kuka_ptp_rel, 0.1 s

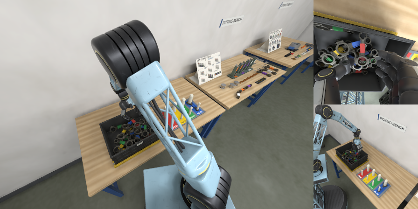R joints -46 34 -19 107 7 48 82, 591 291 958, -5 -15 -99, 54 -84 10, 64, tips 0 -45 176, 30 42 178, 0 43 178, -30 42 178. Torso joints 519. Base. Camera 18 192 1670, 67 -10 -73, -15 -99 0

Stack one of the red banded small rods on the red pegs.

PTP_REL {A1 1.09, A2 0.27, A3 1.08, A4 0.19, A5 0.52, A6 -0.90, A7 -2.04}
GRIP(61.6)
SET_thumb({thumb_x 0.0, thumb_y 2.4, thumb_z -0.1})
SET_index({index_x 0.0, index_y -2.4, index_z -0.1})
SET_middle({middle_x 0.0, middle_y -2.0, middle_z 0.0})
SET_ring({ring_x 0.0, ring_y -3.0, ring_z 0.0})
